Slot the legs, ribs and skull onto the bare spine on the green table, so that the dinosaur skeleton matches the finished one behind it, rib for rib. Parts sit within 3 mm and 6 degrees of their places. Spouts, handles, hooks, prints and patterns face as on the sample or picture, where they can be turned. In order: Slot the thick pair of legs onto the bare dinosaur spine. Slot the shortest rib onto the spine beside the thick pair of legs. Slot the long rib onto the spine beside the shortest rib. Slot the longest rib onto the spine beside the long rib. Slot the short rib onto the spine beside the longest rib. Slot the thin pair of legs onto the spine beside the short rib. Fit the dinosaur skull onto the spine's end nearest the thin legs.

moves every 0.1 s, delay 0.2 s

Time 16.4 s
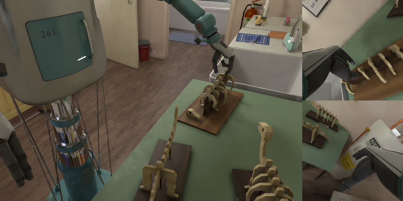C532 R429586326500600500577500436096t515488623i521606624m504606625e349576351 L576610481499600500411499545016t515475624i515431625m507457574e507531538

L501505499
L501510499
L500515499500499499500
L500516499t500498500i500502500
L500514500t500496500i500505500
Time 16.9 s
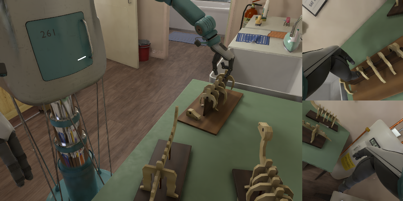C532 R429586326500600500577500436096t515488623i521606624m504606625e349575351 L576613481499600500411499545016t515475624i515431625m507457574e508532537

L500509500
Lt500496500i500505500
Lt500497500i500505500
Lt500497500i500505500
Lt500497500i501505500
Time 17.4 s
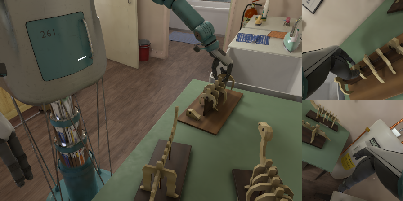C532 R429586326500600500577500436096t515488623i521606624m504606625e349576351 L576619481500600500410500544009t515471624i515437625m507457574e508534535

L501500500t500497500i501505500
Lt500499500i500502499
Lt500494498i501506497m500500499
Lt501489497i502510496m500500497
L500499500t501487496i502512496
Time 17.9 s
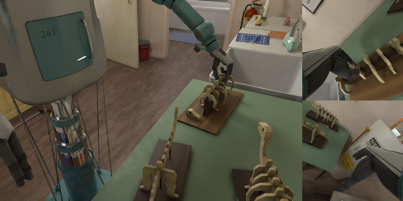C532 R429586326500600500577500436096t515488623i521606624m504606625e349575351 L576618481500600500410500544005t515469624i516441626m507457574e508534535

L500493500m500500497
L500485500m500500497
L499475499m500500497
L497467495m500500497
L492463484
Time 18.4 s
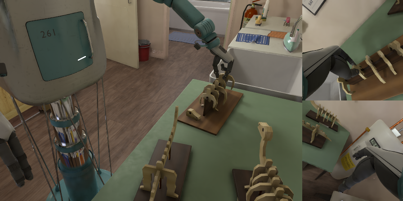C532 R429586326500600500577500436096t515488623i521606624m504606625e349576351 L576616481500600500410500544003t515468624i516442625m507457570e508533536

L487465471500499500500m500500497
L483474460e507497492
L481485453500498500500
L480492450m500500497
L479498450500498501500
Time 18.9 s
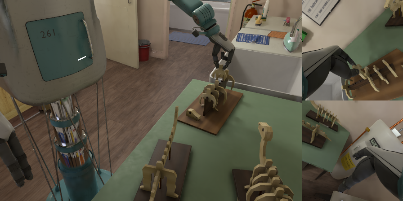C532 R429586326500600500577500436096t515488623i521606624m504606625e349576351 L570598468501600500410501543003t515467624i516442625m507457566e508529537

L478499450
L477500450499498500500m500499499
L477500450
L476501451500498500500
L475501452500498500500e510511458
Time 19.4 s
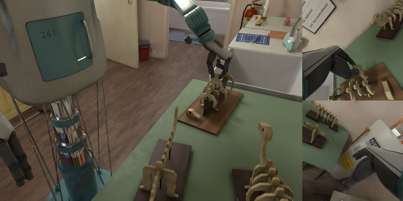C532 R429586326500600500577500436096t515488623i521606624m504606625e349576351 L559597441500600500408500540004t515467624i516442625m507456563e516535523

L474501452500498500500e508509456
L474500453500498500500
L473500453500498500500
L472500454500497500500
L470500454
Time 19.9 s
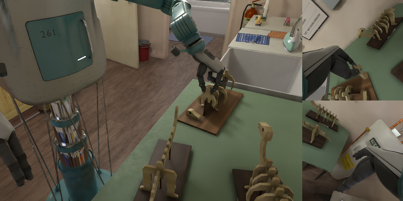C532 R429586326500600500577500436096t515488623i521606624m504606625e349575351 L547597418500600500407500537004t515467624i516442625m507456563e520541500

L469500455500498499500e493506451
L469500455500498499500e490503451
L469500456500498500500e486504451
L468501456499498500500e483503453
L468502457
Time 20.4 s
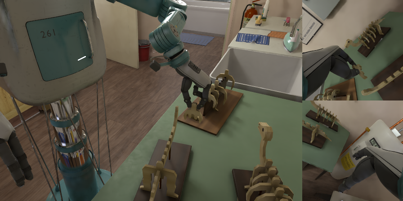C532 R429586326500600500577500436096t515488623i521606624m504606625e349576351 L530597391501600500405501532004t515467624i516442625m507456563e518545474

L468502457500499500500
L468504457500498500500
L469508459
L475513467
L482517477
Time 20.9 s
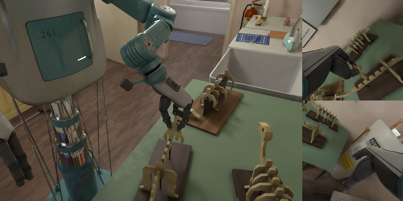C532 R429586326500600500577500436096t515488623i521606624m504606625e349576351 L515598370500600500404500530004t515467624i516442625m507456563e506547449

L490516487
L496513495
L500507499
Lt502488496m500499500
hold
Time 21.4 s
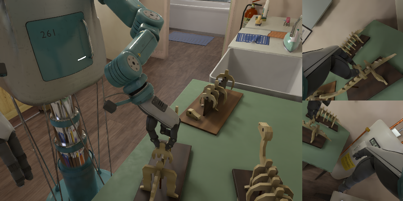C532 R429586326500600500577500436096t515488623i521606624m504606625e349576351 L506605359501600500404501529004t515467624i516442625m507456563e494550439

hold
L499503500499498500500
L499505501499496499500e497500496
L499508501
L500509500
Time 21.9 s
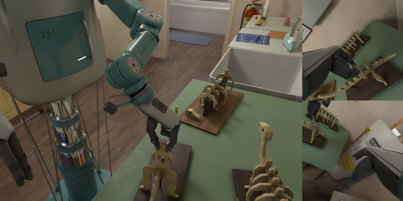C532 R429586326500600500577500436096t515488623i521606624m504606625e349576351 L506607359501600499404501527004t516467624i516441625m507455563e494550439

L500512500
L500512500
L500511500
L500512501
L500512501
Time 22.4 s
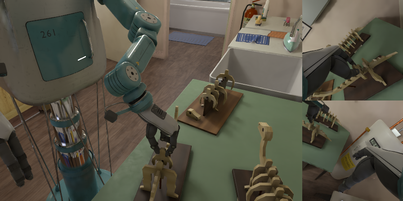C532 R429586326500600500577500436096t515488623i521606624m504606625e349576351 L506612359502600499403502526004t516467624i516441625m507455563e492552438

L500512500
L500510500
L500508501
L500506501
hold
